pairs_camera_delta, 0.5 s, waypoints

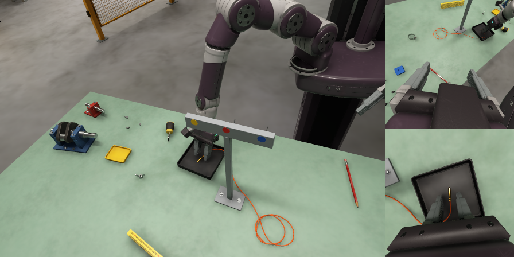R 36 94 914, -5 84 54, -80 -36 48, 32. L 490 -17 657, -61 70 38, -33 -66 68, 94. Camera 752, -13 -68 -72

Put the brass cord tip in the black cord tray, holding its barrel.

R: position x=+0 y=-47 z=-36 rotation rx=-0.1 ry=-0.1 rz=+0.1 grip=+24 | L: position x=+1 y=+0 z=+0 rotation rx=+0.0 ry=-0.1 rz=+0.1
